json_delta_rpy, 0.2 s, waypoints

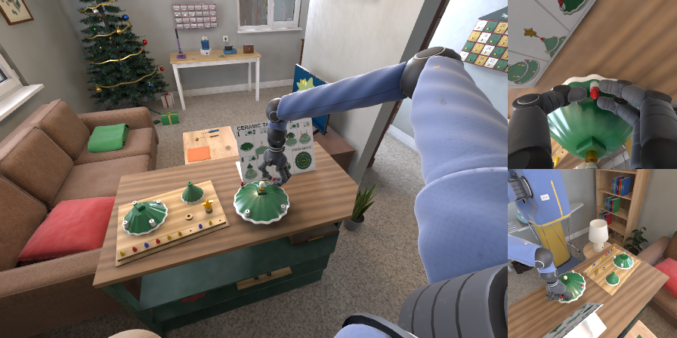R 778 -404 85, -1 0 -100, -84 -54 0, 19, tips 0 -21 159, 15 20 160, -15 20 160. Camera 136 -40 784, 70 -29 -65, -38 -92 0

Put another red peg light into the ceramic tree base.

{"arm": {"position": {"x": 0.6, "y": 0.2, "z": 10.6}, "thumb": {"thumb_x": 0.0, "thumb_y": 0.7, "thumb_z": 0.5}, "index": {"index_x": 0.0, "index_y": 0.1, "index_z": -0.1}, "middle": {"middle_x": 0.0, "middle_y": 0.2, "middle_z": -0.1}}}
